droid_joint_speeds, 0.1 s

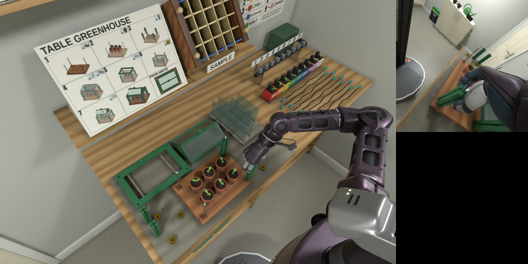R joints 105 74 -117 120 117 -53 -57, 370 -197 135, 1 -1 -100, 3 100 -1, 31, tips 12 17 105, 20 62 106, 5 61 105, -8 34 51, -18 33 47. Torso joints 698. Base. Camera 173 251 926, 46 -40 -80, -64 -77 2

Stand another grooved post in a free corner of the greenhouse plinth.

[0.23, 0.06, 0.19, 0.06, 0.13, -0.31, 0.17, 0.52, 0.000, 0.000, 0.000, 0.000, 0.000, 0.000, 0.000, 0.000, 0.000, 0.000, 0.012, 0.031, 0.000, 0.000, 0.000, 0.000, 0.000, 0.000, 0.00]
